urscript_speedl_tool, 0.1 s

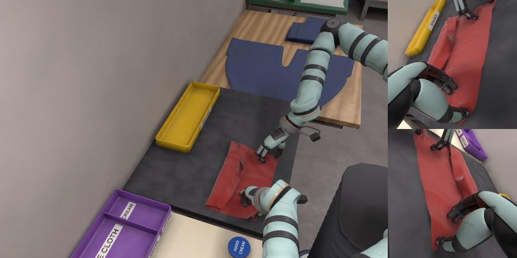R 237 823 732, 0 100 0, -95 0 -32, 34, tips 12 16 104, 18 62 105, 4 63 105. L 154 823 538, 0 100 0, 47 0 -88, 34, tips 12 -16 105, 17 -62 105, 3 -62 105. Base. Camera 1695, -1 68 73, 100 2 0

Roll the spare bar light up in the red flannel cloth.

speedl(in_tool([0.000, 0.026, 0.002, 0.00, 0.00, 0.00]), a=5) # right
rq_move(147) # right
set_thumb([0.000, 0.000, 0.000]) # right
set_index([0.000, 0.000, 0.000]) # right
set_middle([0.000, 0.000, 0.000]) # right
speedl(in_tool([-0.002, -0.022, 0.003, 0.00, 0.00, 0.00]), a=5) # left
rq_move(148) # left
set_thumb([0.000, 0.000, 0.000]) # left
set_index([0.000, 0.000, 0.000]) # left
set_middle([0.000, 0.000, 0.000]) # left
set_base([0.000, 0.000, 0.00])
